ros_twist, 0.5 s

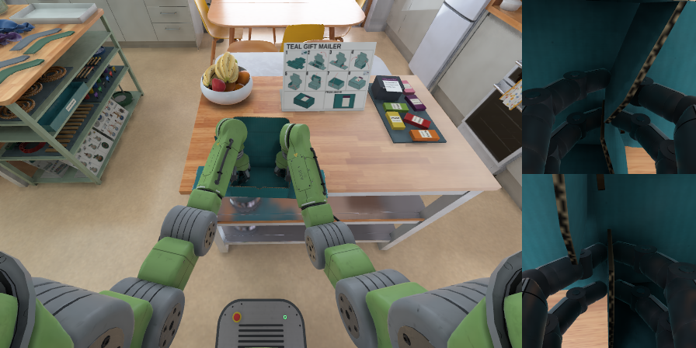R 611 -100 21, 21 0 -98, 9 100 2, 0, tips 18 -7 146, 18 9 146, -18 8 146, -18 -9 145. L 581 88 19, 2 0 -100, 2 100 0, 0, tips 18 8 144, 18 -6 144, -18 -7 143, -18 7 143. Base. Head 0 55. Camera 103 0 729, 57 0 -82, 0 -100 0

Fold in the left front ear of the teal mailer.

right_twist: {linear: {x: -0.019, y: -0.016, z: 0.146}, angular: {x: 0.01, y: 0.00, z: 0.01}}
right_gripper: {position: 0.021}
right_thumb: {thumb_x: 0.000, thumb_y: -0.020, thumb_z: 0.001}
right_index: {index_x: 0.000, index_y: 0.024, index_z: 0.002}
right_middle: {middle_x: 0.000, middle_y: 0.024, middle_z: 0.001}
right_ring: {ring_x: 0.000, ring_y: -0.021, ring_z: 0.002}
left_twist: {linear: {x: 0.000, y: 0.000, z: 0.000}, angular: {x: 0.00, y: -0.01, z: 0.00}}
left_gripper: {position: 0.000}
left_thumb: {thumb_x: 0.000, thumb_y: 0.000, thumb_z: 0.000}
left_index: {index_x: 0.000, index_y: 0.000, index_z: 0.000}
left_middle: {middle_x: 0.000, middle_y: 0.000, middle_z: 0.000}
left_ring: {ring_x: 0.000, ring_y: 0.000, ring_z: 0.000}
cmd_vel: {linear: {x: 0.000, y: 0.000}, angular: {z: 0.000}}
head: {pan: 0.00, tilt: 0.00}
